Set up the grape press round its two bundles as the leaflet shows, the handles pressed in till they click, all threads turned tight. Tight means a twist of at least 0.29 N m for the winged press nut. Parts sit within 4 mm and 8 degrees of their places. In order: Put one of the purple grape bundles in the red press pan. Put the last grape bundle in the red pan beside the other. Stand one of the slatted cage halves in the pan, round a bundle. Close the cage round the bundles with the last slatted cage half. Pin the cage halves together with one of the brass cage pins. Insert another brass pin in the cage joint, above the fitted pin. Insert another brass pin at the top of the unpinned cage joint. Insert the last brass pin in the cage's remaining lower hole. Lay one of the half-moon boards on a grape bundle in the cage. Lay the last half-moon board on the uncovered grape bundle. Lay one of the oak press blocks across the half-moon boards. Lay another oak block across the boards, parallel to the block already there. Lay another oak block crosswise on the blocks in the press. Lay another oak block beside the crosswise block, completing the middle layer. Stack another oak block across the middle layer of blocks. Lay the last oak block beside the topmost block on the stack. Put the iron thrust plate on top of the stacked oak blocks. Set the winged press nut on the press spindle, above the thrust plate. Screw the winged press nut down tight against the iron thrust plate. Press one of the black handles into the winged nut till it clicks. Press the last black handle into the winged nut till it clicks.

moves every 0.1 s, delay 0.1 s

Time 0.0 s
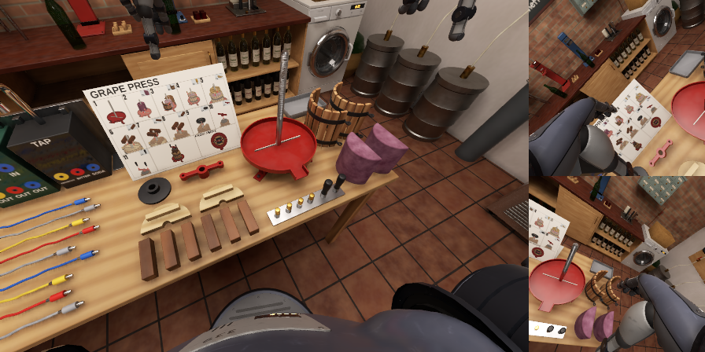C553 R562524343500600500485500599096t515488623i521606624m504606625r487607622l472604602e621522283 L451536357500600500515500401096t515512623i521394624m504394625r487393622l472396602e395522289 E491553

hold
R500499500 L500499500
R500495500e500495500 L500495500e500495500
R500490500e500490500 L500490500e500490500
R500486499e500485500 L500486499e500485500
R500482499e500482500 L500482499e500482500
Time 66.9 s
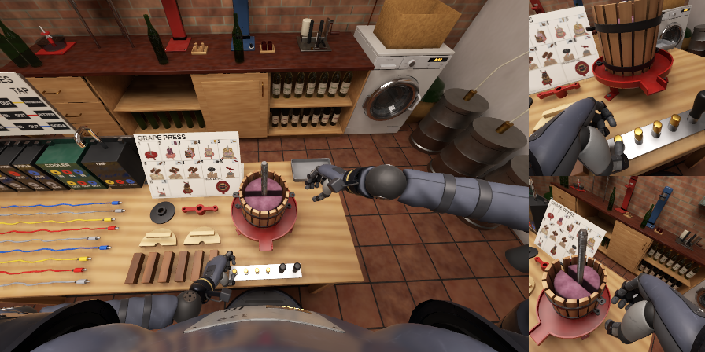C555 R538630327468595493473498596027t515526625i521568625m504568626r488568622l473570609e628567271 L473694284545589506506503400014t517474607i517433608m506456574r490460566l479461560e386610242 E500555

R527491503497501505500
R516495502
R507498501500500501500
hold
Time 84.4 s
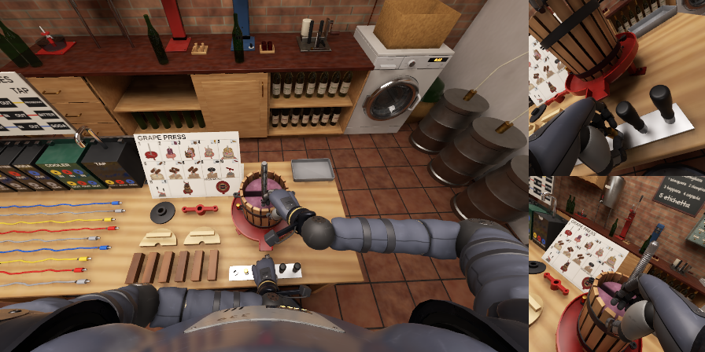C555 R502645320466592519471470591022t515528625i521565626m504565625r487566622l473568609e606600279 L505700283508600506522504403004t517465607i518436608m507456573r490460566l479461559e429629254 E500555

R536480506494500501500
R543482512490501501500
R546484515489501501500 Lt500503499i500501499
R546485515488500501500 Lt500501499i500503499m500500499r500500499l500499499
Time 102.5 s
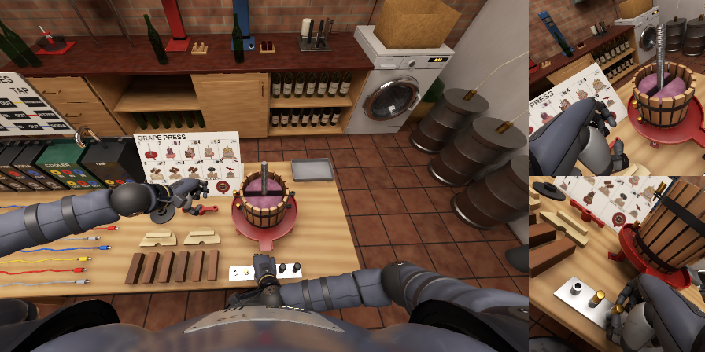C555 R493700284489599503488496599005t517532606i518559608m506544573r490540565l479539559e577624264 L452640322530595493476500403013t517473606i517433608m506456574r490460566l478461560e367572260 E500555

Rt500503499m500500497r500500497
R500499500m500500497l500500498
R500498500m500500497r500500497l500500498
R500493500
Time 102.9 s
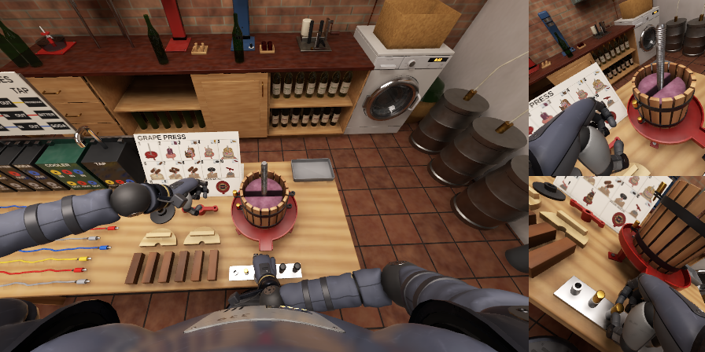C555 R493700284489599503488496599004t518533606i518559608m507544569r490540561l479539555e577624264 L452640322529595493476500403013t517473606i517433608m506456574r490460566l478461560e367572260 E500555

R501485500m500500497r500501498l500501498e504496505
R501472501e507494508
R502460502e511493509
R509455509m500501499r500501499l500501499e517489512
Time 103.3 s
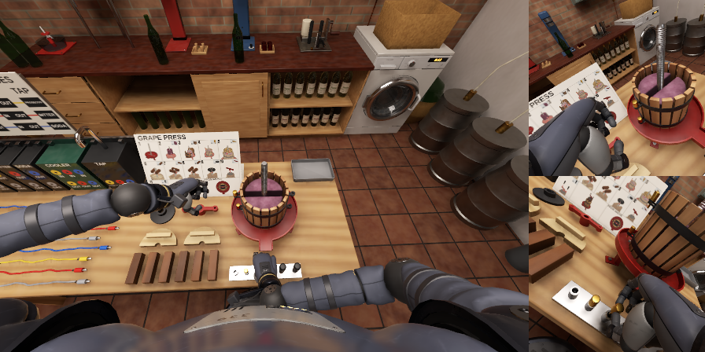C555 R493693284489599503488496599004t518533606i518559608m507544566r490541559l479540553e579623266 L452640322530595493476500403013t517473606i517433608m506456574r490460566l478461560e367572260 E500555

R519455517e524484514
R526460524e530479515
R531465528e533475514
R533468531e534472513
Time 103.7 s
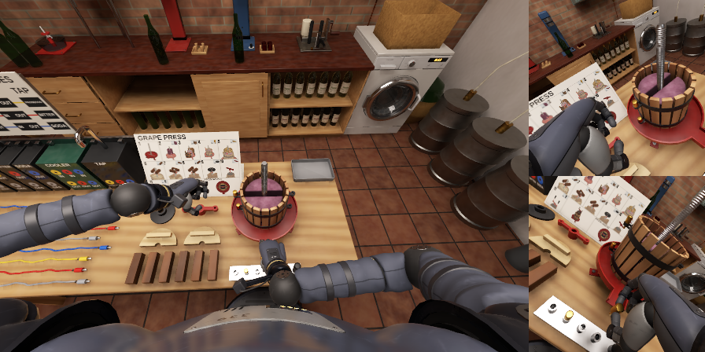C555 R500674291489599503488496599004t518533606i518559608m507545565r490542558l478541552e589616272 L452640322530595493476500403013t517473606i517433608m506456574r490460566l478461560e367572260 E500555

R533468531e534470511
R533468531e533468509
R532468532e531466507
R529472537e526467506
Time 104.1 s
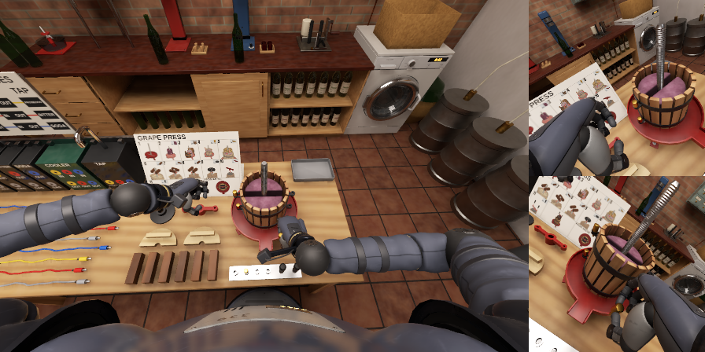C555 R515660305489599503488496599004t518533606i518559608m507545565r490542558l478541552e604603277 L452640322530595493476500403013t517473606i517433608m506456574r490460566l478461560e367572260 E500555

R525477542e519470507
R519483548e511475511
R512489551e503481514
R505496548e496489515
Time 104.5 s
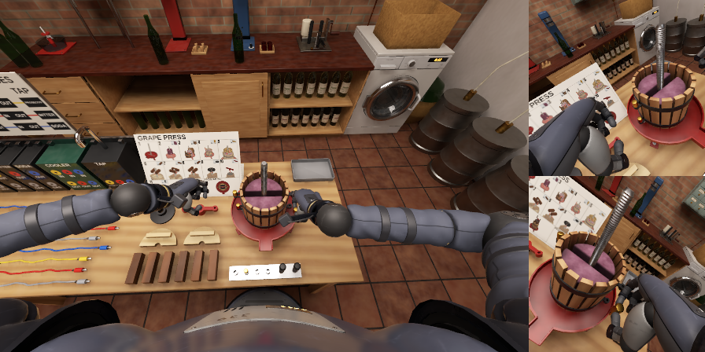C555 R525650323489599502488496599004t518533606i518559608m507545565r490542558l478541552e613590280 L452640322529595493476500403013t517473606i517433608m506456574r490460566l478461560e366572260 E500555

R500501540e491496514
R496505527e489501511
R495506515
R496505506
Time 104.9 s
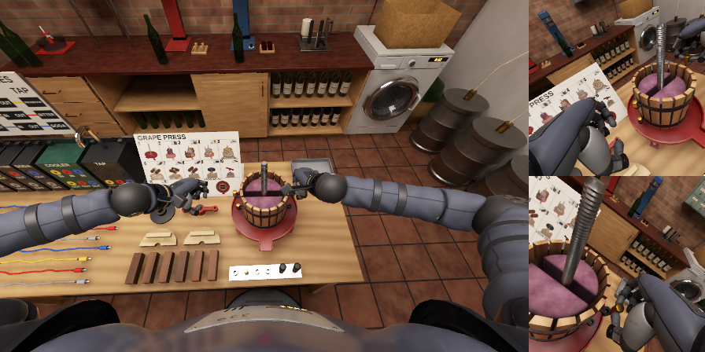C555 R526650340489599502488497599004t518533606i518559608m507545565r490542558l478541552e610587286 L452640322529595493476500403013t517473606i517433608m506456574r490460566l478461560e367572259 E500555

hold
hold
hold
R500501499
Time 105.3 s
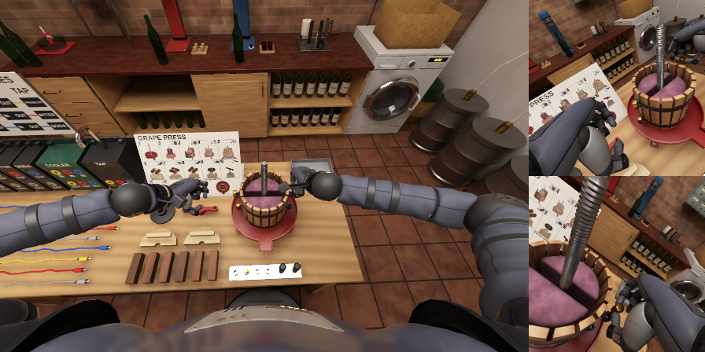C555 R525651342489599502488496599004t518533606i518559608m507545565r490542558l478541552e608588287 L452640322529595493476500403013t517473606i517433608m506456574r490460566l478461560e367572260 E500555

R500503498
R500505498
R500507499
R500508500
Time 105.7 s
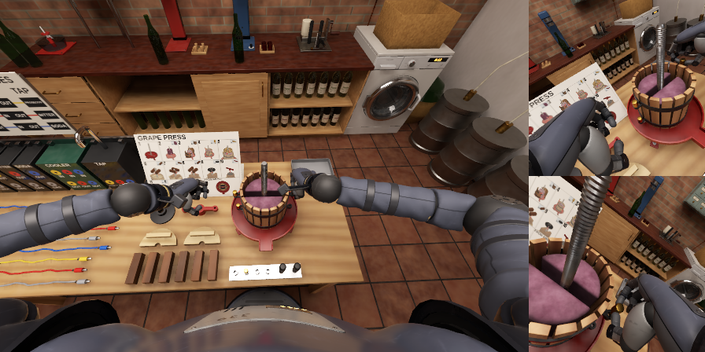C555 R525653341489599502488496599004t518533606i518559608m507545565r490542558l478541552e608589286 L452640322529595493476500403013t517473606i517433608m506456574r490460566l478461560e367572260 E500555

R500509500t499502499
R500510499t500501500i500499500
R500509499t500499500i500501500
R500505500t501498500i500502500
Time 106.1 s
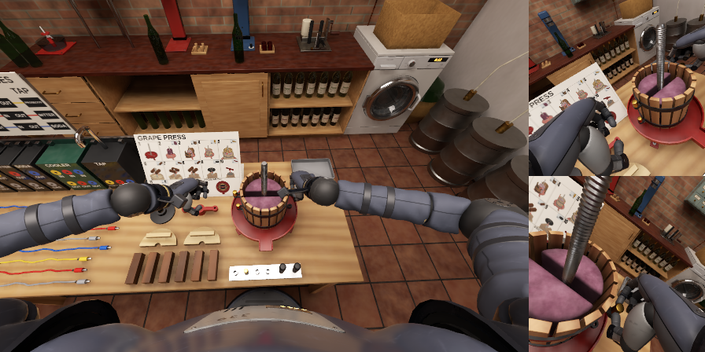C555 R525657341489599502488496599005t518533606i518560608m507545565r490542558l478541552e607591286 L452640322529595493476500403013t517473606i517433608m506456574r490460566l478461560e367572260 E500555

Rt501496501i500503500
Rt500495501i499504500
Rt499497500i499505500m500499504r500500503l500499503
Rm500499507r500500504l500499504
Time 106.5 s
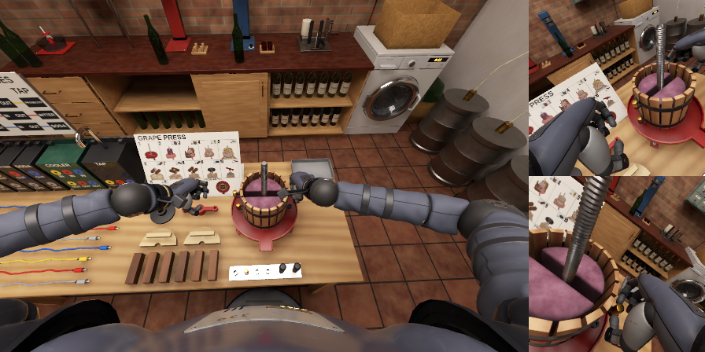C555 R525658341489599503488496599012t518528607i518564608m507545565r490542558l478541552e607592286 L452640322529595493476500403013t517473606i517433608m506456574r490460566l478461560e367572260 E500555

Rm500499507r500499503l500499502 Lt501502504i500497505m500500504
Rm500500505r500500502l500500502 Lt501511513i499487514m499497520
Rr500500502 Lt501525517i501472516m498476541
Rm500500502r499500503l500500503 Lt500531513i503471510m500453543
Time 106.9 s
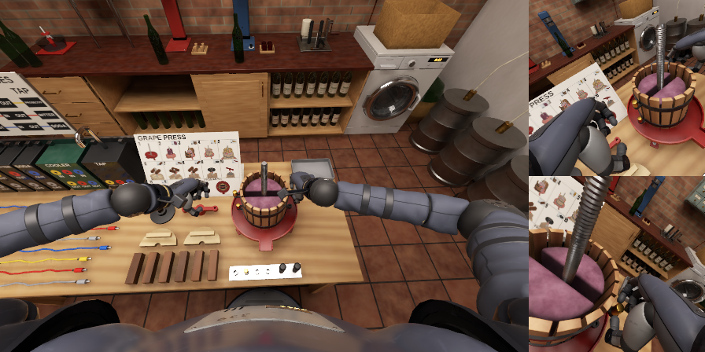C555 R525658341489599503488496599013t517528607i517567608m507543573r490541562l478540556e607592286 L452640322529595493476500403026t518480615i516423619m506456588r490460566l478461560e367572260 E500555

Lt499527504i505481503m499443528
Rr500500502 Lt497515499i506490499m502466509
Rl501500501 Li504495499m501481500
Rr500499501
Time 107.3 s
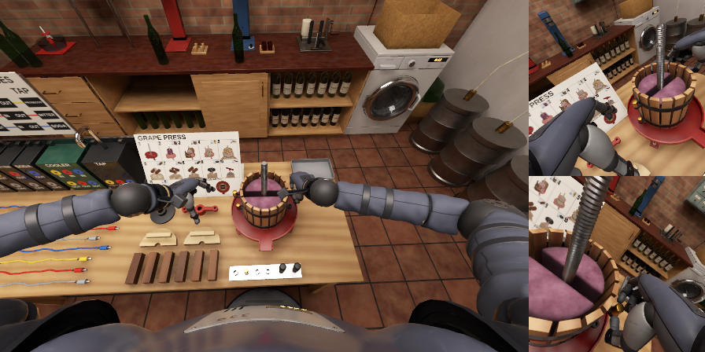C555 R525658341489599503488496599013t517528607i517567608m507543574r490541565l478540558e607592286 L452640322529595493476500403096t516511623i522397625m506400626r490460566l478461560e367572260 E500555

R501500500r500499501l501499501 Lt499496501i501502500m500504500
R506499500 Lt500489501i500512501m500513500
R512497501 Lt500485501i500513500m500513500
R518496498500500501500 L500500500t500488500i500511500m500512500
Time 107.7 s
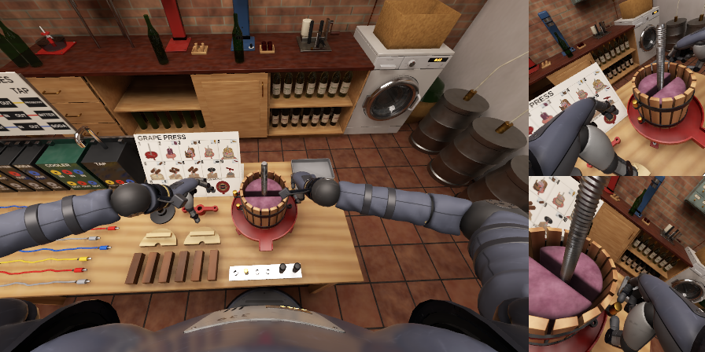C555 R527658341489599503488496599013t517528607i517567608m507543574r490540566l479539560e608591285 L452640322530595493476500403084t515504625i523404626m506405625r490460566l478461560e367572260 E500555

R521496492500499503500t500499500 Lt500489500i500511500m500512500
R516499478500500505500e521492480 Lt500487500i500512500m500512500
R507503464499500507500e520496476 Lt500487500i500511500m500512500
R500506453499500508500t500499500e516502472 Lt500489500i500512500m500512500
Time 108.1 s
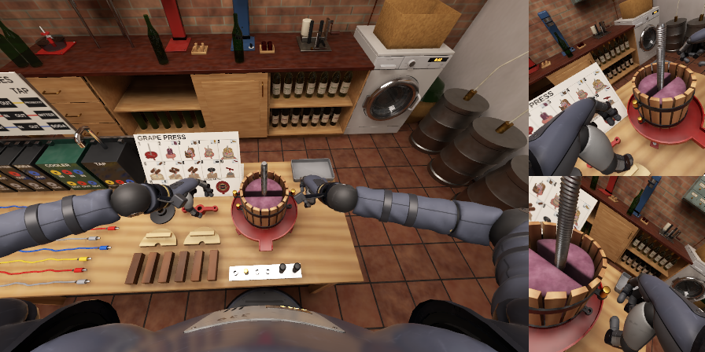C555 R534657335484599503488495599013t517527607i517567608m507543574r490540566l479539560e615588279 L452640322530595492476500403054t515488625i523419625m506420625r490460566l478461560e366572260 E500555

R495509449499500508500e513506471 Lt500491500i500511500m501507500
R486512451499500508500e504513476 Lt500493500i500505500m501505500
R477516456499500507500e495521483 Lt500497500i500503500m500503500
R468518462499500506500 Lm500501500
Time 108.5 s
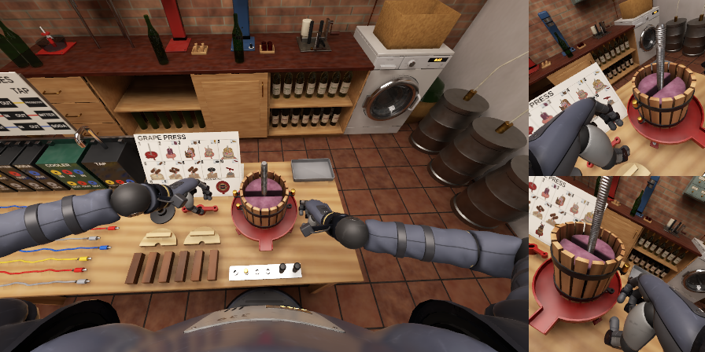C555 R529661314472596501488495599014t517526606i517567608m507543574r490540566l479539560e620590267 L452640322529595493476500403032t515477625i523430625m507430625r490460566l478461560e366572260 E500555

R463520467499500505500 Lt500495499i500504499m500503499r500500499l501500499
R461522469499500505500 Lt500498500i500501500m500501500r500500501l501500500
R461523470499500505500
R461525473499500504500e470531492 Lt500501500
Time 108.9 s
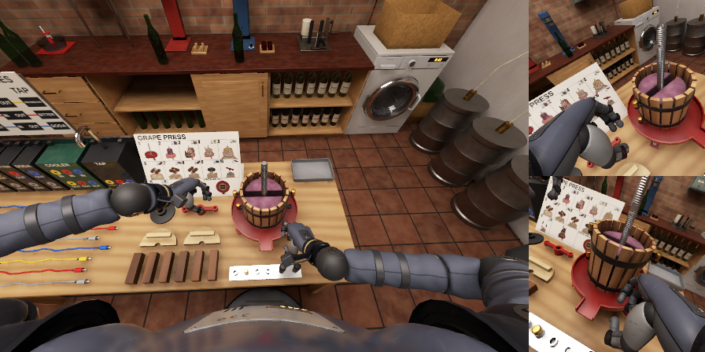C555 R513670299465594500488496599014t517526606i517567608m507543574r490540566l479539560e612604262 L452640322529595493476500403027t515474624i524432625m506432625r490460566l479461559e367572260 E500555

R461528476500500504500e467529492
R461530478500500504500e465527490
R462531479499500503500e465525488
R464530482499500503500e465523489
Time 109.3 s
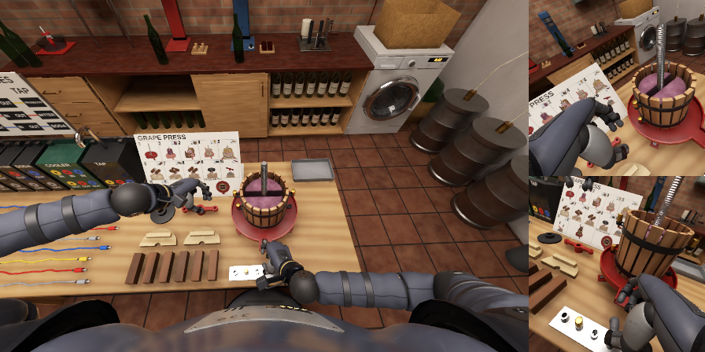C555 R496682289459591499489496599014t517526606i517567608m507543574r490540566l479539560e598617258 L452640322529595493476500403028t515475624i524432626m506432625r490460566l479461560e367572260 E500555

R467526486500500503500e467519490
R475519492e475512494
R484512497
R493506499
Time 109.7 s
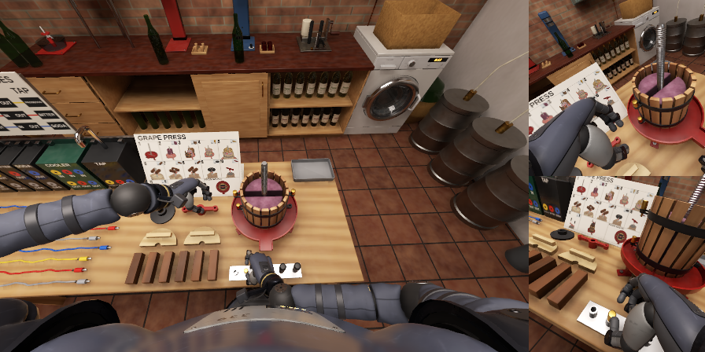C555 R483692284457590499489496599014t517526606i517567608m507543574r490540566l479539560e584625254 L452640322529595493476500403028t515475624i524432626m506432625r490460566l479461560e367572260 E500555

hold
hold
hold
hold
R500503501
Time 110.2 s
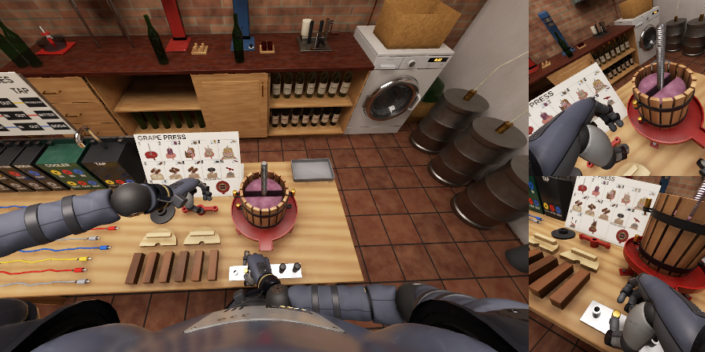C555 R482693283457590499489496599014t517526606i517567608m507543574r490540566l479539560e582626254 L452640322529595493476500403028t515475624i524432626m506432625r490460566l479461560e367572260 E500555

R501506501499500501500
R501511501
R501515501t500504500i500495500
R500512500t500505500
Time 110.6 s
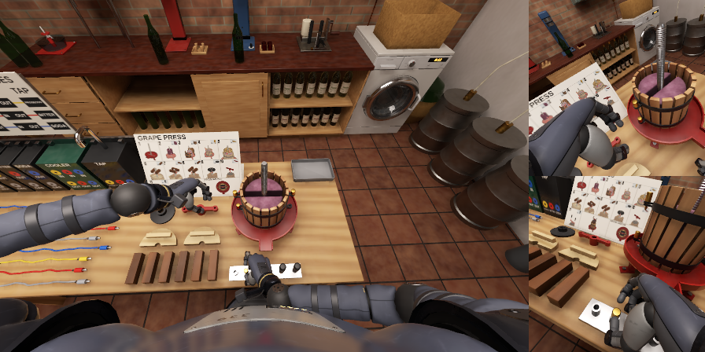C555 R482697284456590498489497599014t517526606i517567608m507543574r490540566l479539560e582626253 L452640322529595493476500403028t515475624i524432626m506432625r490460566l479461560e367572260 E500555

R500508500i501494500
R500504500t500503500i501494500
Ri501494500
Rt500499500i500499499
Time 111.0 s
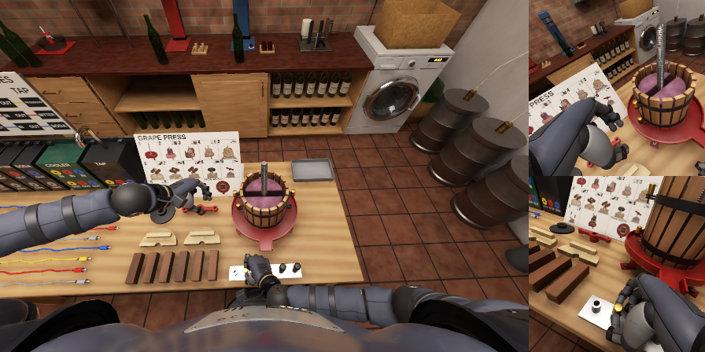C555 R482700284456590498489497599005t517531607i518560609m507543574r490540566l479539560e580627253 L452640322530595493476500403028t515475624i524432626m506432625r490460566l479461560e367572260 E500555

Rt500500499i500498498m500500499r500500499l500500499
Rt500502498i500497497m500500497r500500497l500500497
hold
Rt501504499i501496499m500500497r500500497l501500497
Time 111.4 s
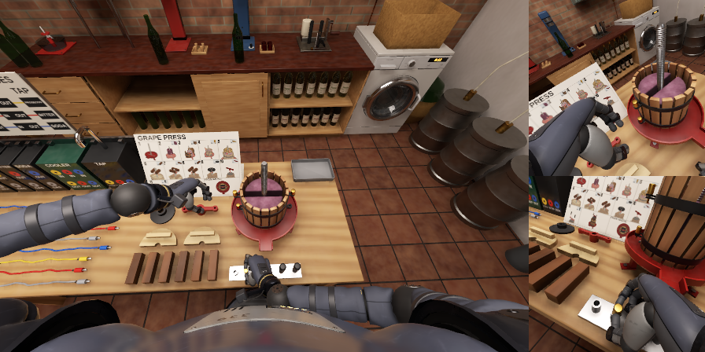C555 R482700284456590498489497599005t517531606i518559607m507543572r490540564l479539558e580627253 L452640322530595493476500403028t515475624i524432626m506432625r490460566l479461560e367572260 E500555

Rm500500497r500500497
Rm500500497l501501498
Rm500500497r500500497l500501498
R500499500m500500497l500501498
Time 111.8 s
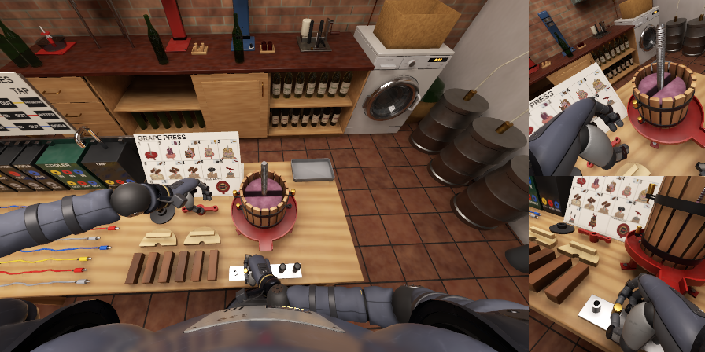C555 R482700284456590498489497599004t518532607i519559608m507543569r490540561l479540555e580627253 L452640322529595493476500403028t515475624i524432626m506432625r490460566l479461560e367572260 E500555

R500493500
R500485500m500501498r500501499l500501499e506497505
R501471501e510495507
R503460502e514493508
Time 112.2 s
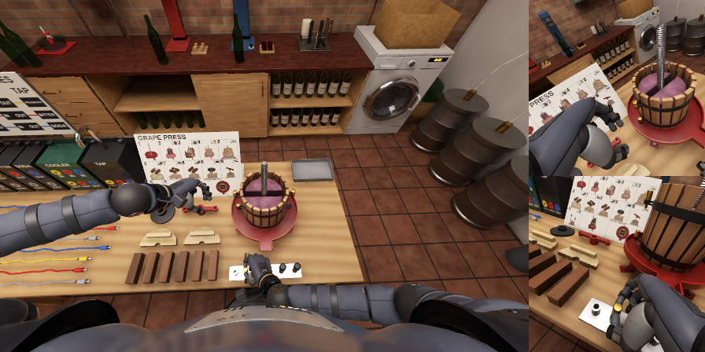C555 R482695284456590498489497599004t518532607i519559608m507544566r490540559l479541553e581626253 L452640322530595493476500403028t515475624i524432626m506432625r490460566l479461560e367572260 E500555

R512460508t499502498m500500499r500501499l500500499e521489510
R523466515e527484512
R534474522e534479513
R542481527e538474512
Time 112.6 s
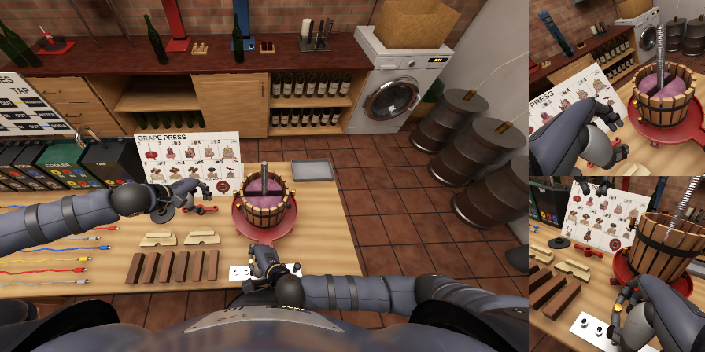C555 R489679289456590498489497599004t518533606i519559609m507544564r490541558l478541552e591621258 L452640322530595493476500403028t515475624i524432626m506432625r490460566l479461560e367572260 E500555

R545484530e539470511
R545484530e537467509
R544485530e534466507
R543487531e531466506
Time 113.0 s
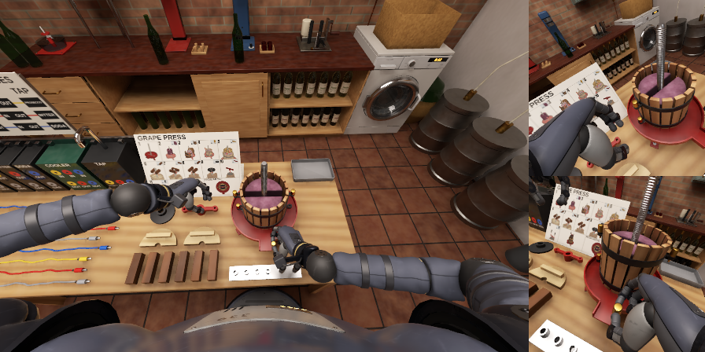C555 R509672301456590498489497599004t518533606i519559609m507544564r490541558l478541552e607609262 L452640322529595493476500403028t515475624i524432626m506432625r490460566l479461560e367572260 E500555

R542492535500499500500
R540497539
R535499544
R527499546
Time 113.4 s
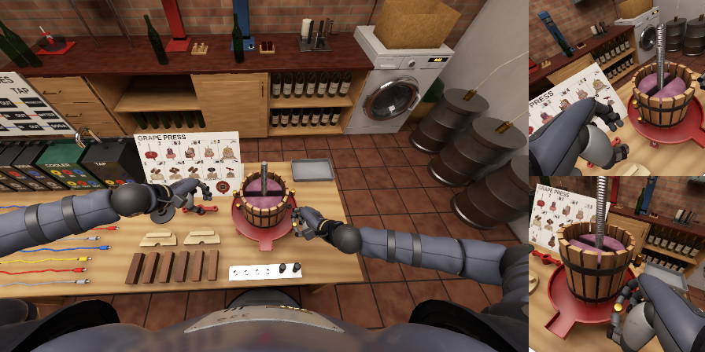C555 R526669317456590498488497599004t518533606i519559609m507544564r490541558l478541552e618595265 L452640322529595493476500403028t515475624i524432626m506432625r490460566l479461560e367572260 E500555

R514502546e495488525
R502506543
R490511534
R482514522
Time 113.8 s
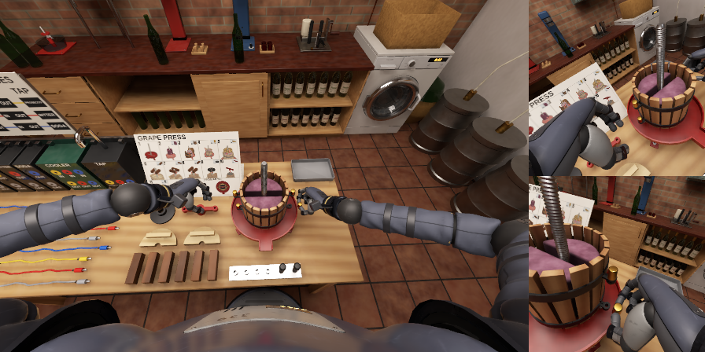C555 R531671337456590498488497599004t517533606i519559609m507544564r490541558l478541552e616590275 L452640322529595493476500403028t515475624i524432626m506432625r490460566l479461560e367572260 E500555

R482512512
R487508506
R493505502
hold
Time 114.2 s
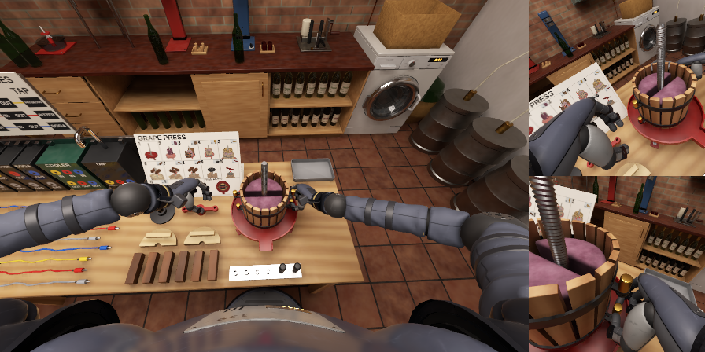C555 R524676341456590497488497599004t517533606i519559609m507544564r490541558l478541552e609595280 L452640322529595493476500403028t515475624i524432626m506432625r490460566l479461560e367572260 E500555

R500500500
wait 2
R500503500
R501506499
R500507499
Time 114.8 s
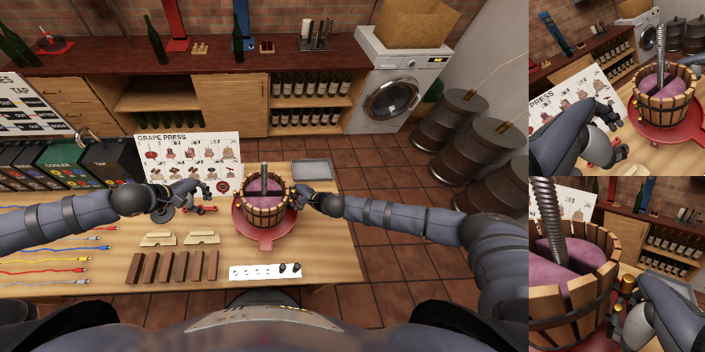C555 R524676342456590498488497599004t517533606i519559609m507544564r490541558l478541552e608596280 L452640322529595493476500403028t515475624i524432626m506432625r490460566l479461560e367572260 E500555

R500507499
R500507500
R500508500t500501499
R500509500i500499500
